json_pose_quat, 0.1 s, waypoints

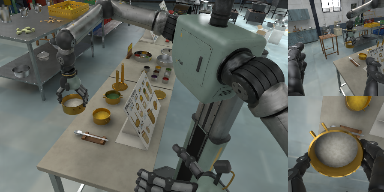R 565 -268 268, -1 0 -100, -95 31 1, 105, tips 0 -61 146, 23 56 147, 0 61 147, -23 57 147. L 404 331 499, 49 -87 -7, -86 -47 -19, 126, tips 0 76 145, 23 -74 147, 0 -74 147, -23 -74 147. Base. Camera 579 552 888, -35 -73 -59, -92 37 9
{"right": {"position": [0.565, -0.268, 0.268], "rotation": [0.003, 0.585, -0.811, -0.002], "gripper": 0.105, "thumb": [0.000, -0.061, 0.146], "index": [0.023, 0.056, 0.147], "middle": [0.000, 0.061, 0.147], "ring": [-0.023, 0.057, 0.147]}, "left": {"position": [0.404, 0.331, 0.499], "rotation": [0.287, 0.594, -0.426, 0.619], "gripper": 0.126, "thumb": [0.000, 0.076, 0.145], "index": [0.023, -0.074, 0.147], "middle": [0.000, -0.074, 0.147], "ring": [-0.023, -0.074, 0.147]}, "base": [0.000, 0.000, 0.000]}

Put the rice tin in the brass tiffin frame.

{"right": {"position": [0.569, -0.313, 0.298], "rotation": [0.007, 0.557, -0.831, -0.003], "gripper": 0.090, "thumb": [0.000, -0.031, 0.146], "index": [0.023, 0.042, 0.148], "middle": [0.000, 0.040, 0.148], "ring": [-0.023, 0.042, 0.148]}, "left": {"position": [0.403, 0.331, 0.498]}}
